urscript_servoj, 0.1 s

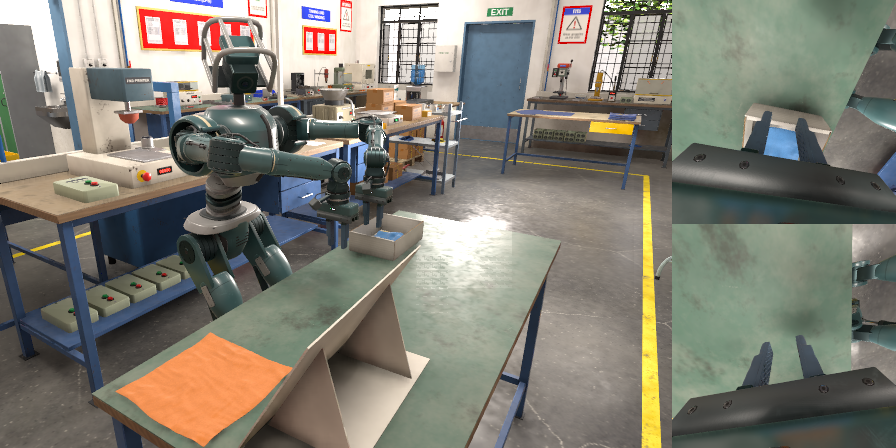R joints 97 29 -106 92 -84 77 -29, 490 -117 133, 0 1 -100, -100 1 0, 34. L joints 92 26 -100 89 93 -82 -28, 491 92 134, 0 0 -100, -100 1 0, 34. Torso joints 402. Base. Camera 1133 -1149 621, -50 80 -33, 84 54 1
servoj([1.6866, 0.5134, -1.8451, 1.5986, -1.4743, 1.3443, -0.4980]) # right
rq_move(177) # right
servoj([1.6122, 0.4495, -1.7399, 1.5482, 1.6146, -1.4245, -0.4926]) # left
rq_move(175) # left
set_torso([0.402])
set_base([0.000, 0.000, 0.0000])

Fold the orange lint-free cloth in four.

set_base([0.000, -0.030, -0.0014])
